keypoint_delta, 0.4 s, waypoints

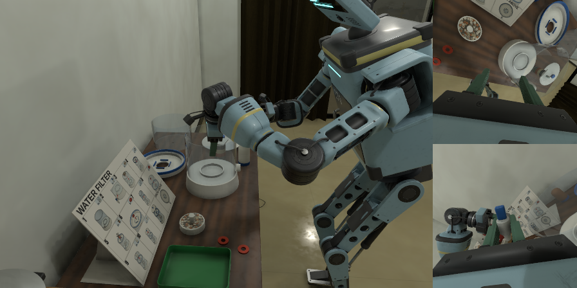R 72 430 1051, -93 -8 -36, -31 70 65, 22. L -30 478 922, -11 94 32, -9 -33 94, 65. Base. Camera 761, -1 46 89, 100 3 0

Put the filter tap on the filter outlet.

R552544504480529544498490524 L497592475498523458463489474
